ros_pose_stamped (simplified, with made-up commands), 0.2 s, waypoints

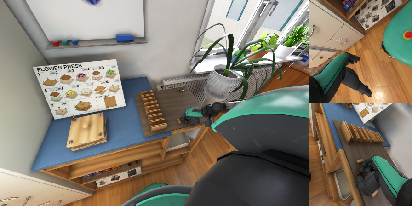R 298 -437 810, -1 -2 -100, 92 39 -1, 2, tips 17 34 106, 20 57 108, 6 44 68, -10 40 61, -21 40 55. L 50 374 457, -34 19 -92, -94 -2 34, 96, tips 15 12 123, 21 -106 124, 4 -106 125, -13 -107 122, -28 -104 102. Base. Head -33 43. Camera 96 -45 1368, 57 -40 -72, -54 -84 3
right_pose: {position: {x: 0.2976, y: -0.4372, z: 0.8102}, orientation: {x: 0.552, y: 0.834, z: -0.009, w: 0.002}}
right_gripper: {position: 0.0017}
right_thumb: {thumb_x: 0.0171, thumb_y: 0.0338, thumb_z: 0.1061}
right_index: {index_x: 0.0196, index_y: 0.0573, index_z: 0.1079}
right_middle: {middle_x: 0.0062, middle_y: 0.0438, middle_z: 0.0680}
right_ring: {ring_x: -0.0099, ring_y: 0.0400, ring_z: 0.0608}
right_little: {little_x: -0.0211, little_y: 0.0399, little_z: 0.0551}
left_pose: {position: {x: 0.0500, y: 0.3743, z: 0.4567}, orientation: {x: 0.687, y: -0.699, z: -0.191, w: 0.056}}
left_gripper: {position: 0.0960}
left_thumb: {thumb_x: 0.0150, thumb_y: 0.0120, thumb_z: 0.1231}
left_index: {index_x: 0.0211, index_y: -0.1057, index_z: 0.1242}
left_middle: {middle_x: 0.0040, middle_y: -0.1062, middle_z: 0.1253}
left_ring: {ring_x: -0.0125, ring_y: -0.1069, ring_z: 0.1215}
left_little: {little_x: -0.0282, little_y: -0.1044, little_z: 0.1022}
base: {forward: 0.0000, left: 0.0000, turn_left: 0.000}
head: {pan: -0.571, tilt: 0.746}

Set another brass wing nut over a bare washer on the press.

right_pose: {position: {x: 0.3024, y: -0.4330, z: 0.8371}, orientation: {x: 0.552, y: 0.834, z: -0.009, w: 0.002}}
right_gripper: {position: 0.0000}
right_thumb: {thumb_x: 0.0185, thumb_y: 0.0419, thumb_z: 0.1020}
right_index: {index_x: 0.0205, index_y: 0.0484, index_z: 0.1031}
right_middle: {middle_x: 0.0062, middle_y: 0.0438, middle_z: 0.0654}
right_ring: {ring_x: -0.0099, ring_y: 0.0405, ring_z: 0.0581}
right_little: {little_x: -0.0208, little_y: 0.0397, little_z: 0.0541}
left_pose: {position: {x: 0.0500, y: 0.3744, z: 0.4567}, orientation: {x: 0.687, y: -0.699, z: -0.191, w: 0.056}}
base: {forward: 0.0000, left: -0.0001, turn_left: 0.000}
